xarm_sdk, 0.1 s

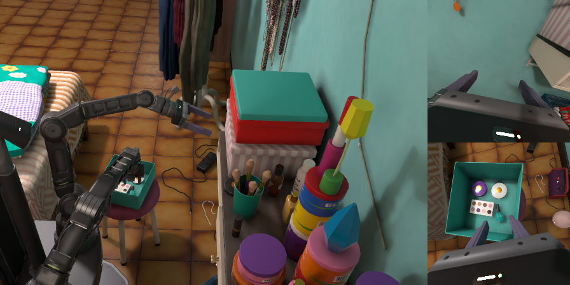R 244 470 595, -6 34 -94, 100 8 -4, 54. L 570 393 1024, 93 -3 -37, 0 -100 6, 109. Camera 487 -825 1982, 7 75 -65, 100 -2 8
right.set_servo_cartesian([244.4, 470.1, 595.0, -177.7, -20.2, 94.0])
right.set_gripper_position(420)
left.set_servo_cartesian([569.8, 393.0, 1023.6, 170.1, -67.8, 9.0])
left.set_gripper_position(841)

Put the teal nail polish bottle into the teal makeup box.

right.set_servo_cartesian([254.0, 458.4, 632.9, -177.8, -23.6, 95.5])
right.set_gripper_position(515)
left.set_servo_cartesian([569.6, 393.0, 1023.8, 170.1, -67.9, 9.0])
